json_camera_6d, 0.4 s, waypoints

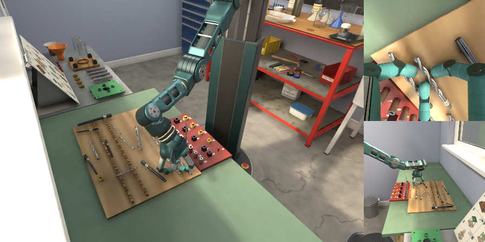R -19 171 854, 9 76 65, -90 -22 37, 24, tips 0 -21 136, 18 10 136, -17 10 136. Base. Camera 657, 1 -80 -60
{"arm": {"position": [-0.019, 0.171, 0.854], "rotation": [-0.425, 0.617, -0.662, -0.901, -0.219, 0.374], "gripper": 0.024, "thumb": [0.000, -0.021, 0.136], "index": [0.018, 0.010, 0.136], "middle": [-0.017, 0.010, 0.136]}, "base": [0.000, 0.000, 0.000]}

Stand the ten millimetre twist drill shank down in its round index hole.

{"arm": {"position": [-0.019, 0.171, 0.855], "rotation": [-0.425, 0.618, -0.661, -0.901, -0.219, 0.374], "gripper": 0.013, "thumb": [0.000, -0.014, 0.136], "index": [0.012, 0.007, 0.136], "middle": [-0.012, 0.007, 0.136]}, "base": [0.000, 0.000, 0.000]}
